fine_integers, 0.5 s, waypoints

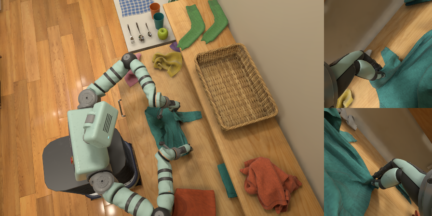R 588 -156 838, 29 3 -96, 96 7 29, 0, tips 13 30 105, 19 42 105, 2 40 105. L 580 70 893, 0 -1 -100, -100 3 -1, 0, tips 12 -30 105, 17 -42 106, 5 -42 106. Base. Camera 414 -392 2130, 8 37 -93, 96 -28 -4
58754,-15578,83786,19960,21455,3184,0,1252,3036,10483,1902,4171,10542,212,3973,10540,58036,7000,89314,21829,-22537,177,6,1233,-2966,10539,1687,-4249,10557,471,-4214,10587,0,0,0

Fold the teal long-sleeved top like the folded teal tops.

57489,-15621,83186,19378,20844,4204,0,1483,5106,9660,1595,2705,9874,367,3435,10184,53775,6699,87814,21583,-23070,430,0,1472,-5277,9639,1605,-2765,9896,432,-3420,10168,-4,0,0
